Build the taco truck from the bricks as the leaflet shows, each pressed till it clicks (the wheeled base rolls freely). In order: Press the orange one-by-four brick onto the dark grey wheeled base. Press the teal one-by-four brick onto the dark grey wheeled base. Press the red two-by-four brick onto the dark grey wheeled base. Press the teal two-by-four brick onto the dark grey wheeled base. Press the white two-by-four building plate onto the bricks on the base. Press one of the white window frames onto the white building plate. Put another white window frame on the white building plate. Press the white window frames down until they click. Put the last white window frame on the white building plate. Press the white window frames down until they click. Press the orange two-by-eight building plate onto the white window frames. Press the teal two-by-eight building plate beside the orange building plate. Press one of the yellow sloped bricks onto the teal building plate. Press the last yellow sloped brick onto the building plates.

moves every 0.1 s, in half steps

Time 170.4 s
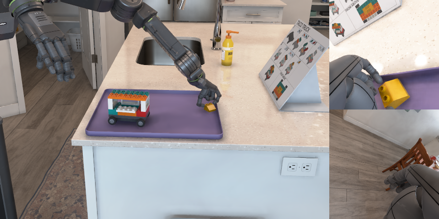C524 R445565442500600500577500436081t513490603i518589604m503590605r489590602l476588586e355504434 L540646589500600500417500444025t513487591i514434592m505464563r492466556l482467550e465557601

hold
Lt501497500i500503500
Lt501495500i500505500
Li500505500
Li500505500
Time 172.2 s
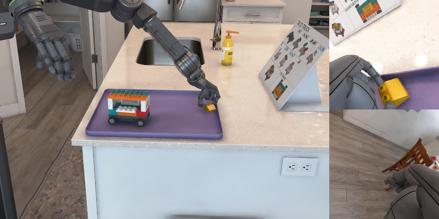C524 R445565442500600500577500436081t513490603i518589604m503590605r489590602l476588586e355504434 L540646589500600500417500444016t514481591i514442592m505463555r492466550l482467545e465557601

L496492501
L496488501m500499499r500499498l500499499
L496484501
L492476499500512498500
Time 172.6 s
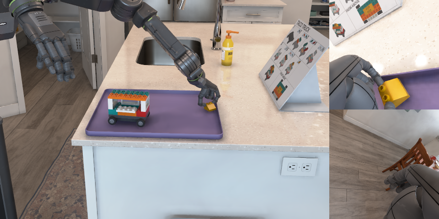C524 R445565442500600500577500436081t513490603i518589604m503590605r489590602l476588586e355504434 L540645589500600500417500444016t514481591i514442592m505463553r492466548l482466544e465556601

L485468496500524500500
L472458490500542500500
L457452484498554500500
L436444475498570500500
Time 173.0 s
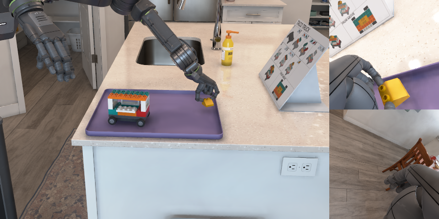C524 R445565442500600500577500436081t513490603i518589604m503590605r489590602l476588586e355504434 L538641588500600501410500456016t514481591i514442592m505462553r492466548l482466543e463551610

L417440470498580500500
L399438463500586500500
L391440460500590500500
L384442457498592500500
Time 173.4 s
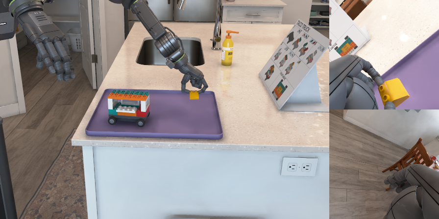C524 R445565442500600500577500436081t513490603i518589604m503590605r489590602l476588586e355504434 L526632584500600501400500496016t514481591i514442592m505462553r492466548l482466543e455544626

L380446456498592500500
L378450454498592500500
L378452454498592500500
L378456454498592502500e448484542
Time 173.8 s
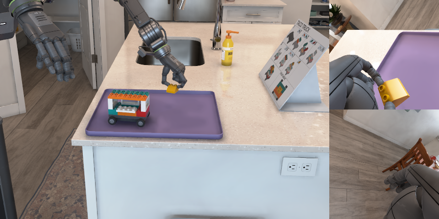C524 R444565442500600500577500436081t513490603i518589604m503590605r489590602l476588586e355504434 L506623576500600501413500550016t514481591i514442592m505462553r492466548l482466543e445539637

L380460454498592502500e457490535
L382466453498592500500
L384470455498592500500
L388478456498592500500
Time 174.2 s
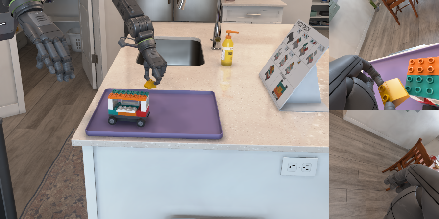C524 R444565442500600500577500436081t513490603i518589604m503590605r489590602l476588586e355504434 L488617569501600501447500585016t514481591i514442592m505462553r492466548l482466543e438537642

L393486460498592502500
L408494466498586502500
L425504471498576502500
L446514480498564502500
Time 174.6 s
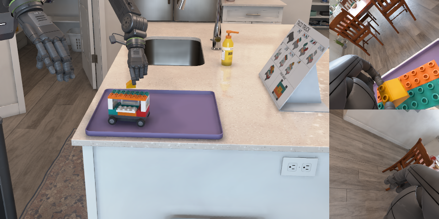C524 R444565442500600500577500436081t513490603i518589604m503590605r489590602l476588586e355504434 L474616564501600501486499599016t514481591i514442592m505462553r492466548l482466543e438537642

L464520487498552502500
L479516493500534502500
hold
hold
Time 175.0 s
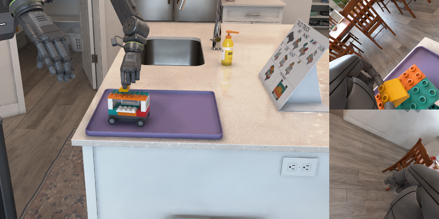C524 R445565442500600500577500436081t513490603i518589604m503590605r489590602l476588586e355504434 L469619562500600500514500599016t514481591i514442592m505462553r492466548l482466543e442538640

hold
hold
hold
L498504498502500498500
L496508499504500497500
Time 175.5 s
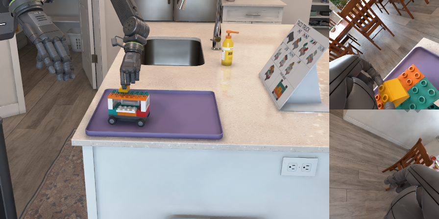C524 R444565442500600500577500436081t513490603i518589604m503590605r489590602l476588586e355504434 L469619562500600500515500599016t514481591i514442592m505462553r492466548l482466543e442538639

L496510499
L496510501
hold
L496506501
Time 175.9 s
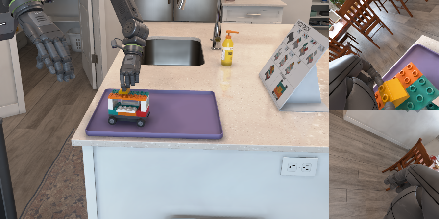C524 R445565442500600500577500436081t513490603i518589604m503590605r489590602l476588586e355504434 L469621562501600502515498599016t514481591i514442592m505462553r492466548l482466543e443539639

hold
L496504501
hold
hold
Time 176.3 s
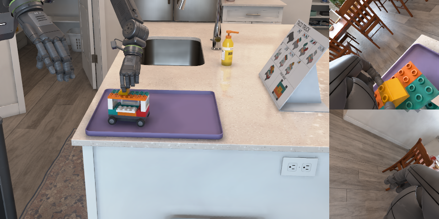C524 R445565442500600500577500436081t513490603i518589604m503590605r489590602l476588586e355504434 L469621562501600502515498599016t515481591i514442592m505462553r492466548l482466543e443539639

hold
hold
hold
L498504500
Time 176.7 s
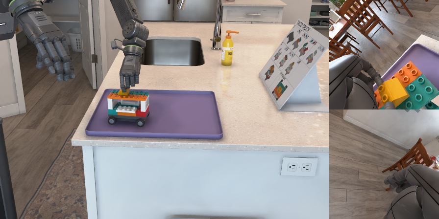C524 R444565442500600500577500436081t513490603i518589604m503590605r489590602l476588586e355504434 L469622562501600502515498599016t515481591i514442592m505462553r492466548l482466543e443539639

L498510500t501488496i502514494r500499500
L498514500t502481492i504520489m500500501
L498516500t502477490i504523486l500499500
L498516500i505524486m500500499r499499499
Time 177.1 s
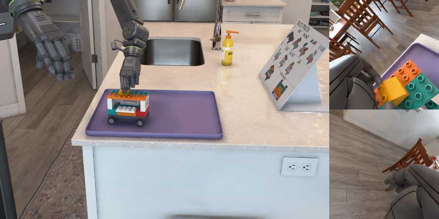C524 R444565442500600500577500436081t513490603i518589604m503590605r489590602l476588586e355504434 L469622562501600502515498599016t515481590i514442592m505462554r492465548l482466543e443539638

L498520500m500500499
L498520500
hold
hold
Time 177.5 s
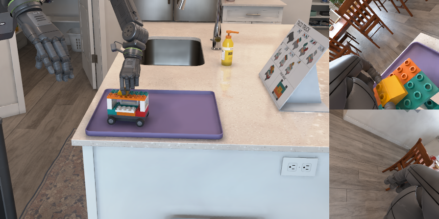C524 R444565442500600500577500436081t513490603i518589604m503590605r489590602l476588586e355504434 L469624562501600502515498599016t515481591i515442591m505462553r491464547l481465543e444539638

hold
hold
hold
hold
